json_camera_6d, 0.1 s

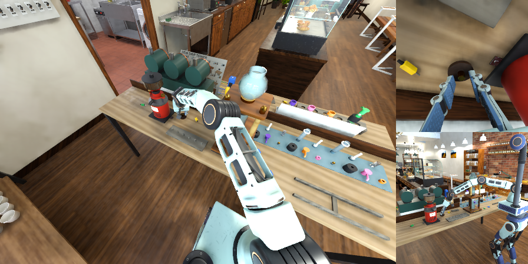R -113 -136 961, -6 19 98, -99 11 -9, 34. Base. Head 30 52. Camera 714, 0 -62 -79
{"arm": {"position": [-0.113, -0.136, 0.961], "rotation": [0.125, 0.975, -0.186, -0.990, 0.110, -0.087], "gripper": 0.034}, "base": [0.000, 0.000, 0.000], "head": [0.517, 0.904]}

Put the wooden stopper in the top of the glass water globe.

{"arm": {"position": [-0.113, -0.135, 0.963], "rotation": [0.125, 0.975, -0.183, -0.990, 0.111, -0.087], "gripper": 0.034}, "base": [0.000, 0.000, 0.000], "head": [0.515, 0.904]}
